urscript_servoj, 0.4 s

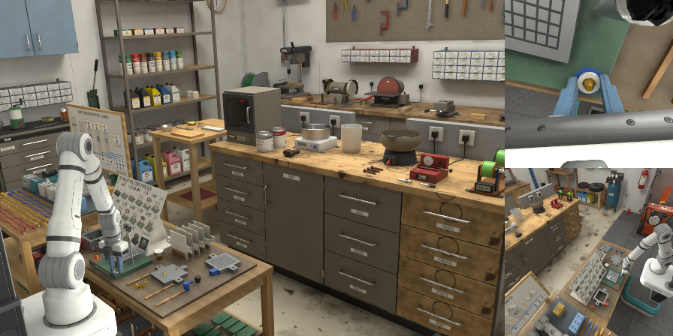R joints -37 24 134 1 22 17, 350 223 47, -1 0 -100, 35 -94 0, 28. Torso joints 418. Base. Camera -426 -1359 954, 68 68 -29, 70 -72 -5
servoj([-0.6539, 0.4221, 2.3471, 0.0101, 0.3825, 0.2919])
rq_move(190)
set_torso([0.418])
set_base([0.000, 0.000, 0.0000])

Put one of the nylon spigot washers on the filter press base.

servoj([-0.6537, 0.4227, 2.3472, 0.0095, 0.3813, 0.2919])
rq_move(158)
set_base([0.000, 0.000, -0.0002])
